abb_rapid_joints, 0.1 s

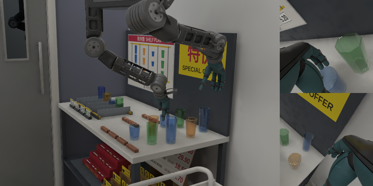R joints -58 2 17 138 32 -54 -11, 194 -284 270, -13 20 -97, 99 -2 -14, 96, tips 15 -12 123, 21 106 124, 4 106 125, -13 107 122. L joints -7 2 -52 72 -45 -65 97, 306 19 60, 1 0 -100, -90 -44 0, 67, tips 15 -6 125, 24 -88 125, 7 -88 125, -10 -40 66. Torso joints 725. Base. Camera -1003 -910 519, 75 63 -20, 65 -76 1
T_ROB_R: MoveAbsJ [-58.3,2.3,17.0,137.8,32.5,-54.3,-10.6], vmax, fine, tool0;
T_ROB_R: g_MoveTo 96.0;
T_ROB_R: Set_thumb [15.0,-12.0,123.1];
T_ROB_R: Set_index [21.1,105.7,124.2];
T_ROB_R: Set_middle [4.0,106.3,125.3];
T_ROB_R: Set_ring [-12.5,106.7,121.6];
T_ROB_L: MoveAbsJ [-6.7,2.3,-51.6,72.2,-45.2,-64.7,96.9], vmax, fine, tool0;
T_ROB_L: g_MoveTo 67.1;
T_ROB_L: Set_thumb [15.1,-5.6,124.7];
T_ROB_L: Set_index [23.9,-87.7,125.5];
T_ROB_L: Set_middle [6.6,-87.7,125.4];
T_ROB_L: Set_ring [-9.8,-40.2,66.0];
Set_torso [725.2];
Set_base [0.0,0.0,0.0];

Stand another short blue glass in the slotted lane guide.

T_ROB_L: MoveAbsJ [-6.8,2.3,-51.6,72.4,-45.2,-64.7,96.9], vmax, fine, tool0;
T_ROB_L: g_MoveTo 58.9;
T_ROB_L: Set_thumb [15.1,-9.6,124.7];
T_ROB_L: Set_index [23.9,-82.7,125.5];
T_ROB_L: Set_middle [6.6,-82.7,125.4];
T_ROB_L: Set_ring [-9.8,-40.2,66.1];
Set_base [0.1,0.2,0.0];
